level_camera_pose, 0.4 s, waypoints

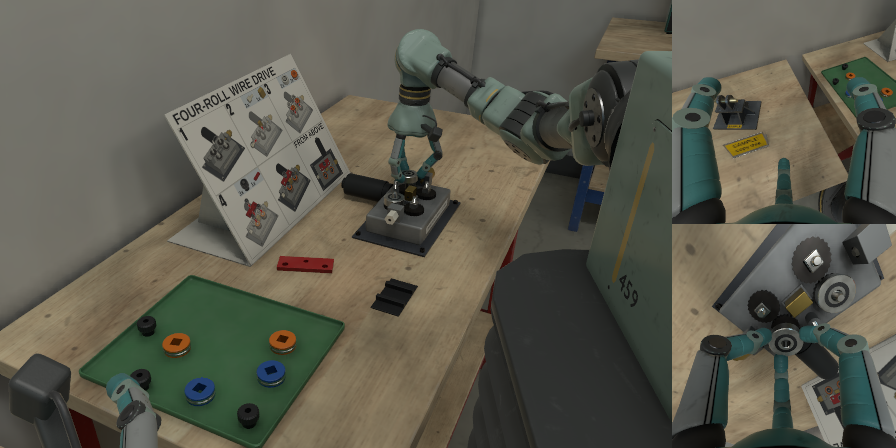R 148 536 1100, -1 100 -1, -99 -1 15, 33, tips 0 -24 145, 25 14 145, -20 7 146. L -175 319 209, -67 47 58, 46 -35 82, 142, tips 0 82 147, 71 -41 147, -71 -41 147. Base. Camera 624, 0 51 86, 100 0 0
R537634525499600499401499515033t500500500i500500500m500500500 L456580302433547558546465582142t500500500i500500500m500500500 B500500500

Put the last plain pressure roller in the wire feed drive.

R536634524500600499436499423018t501516492i484483491m508495496
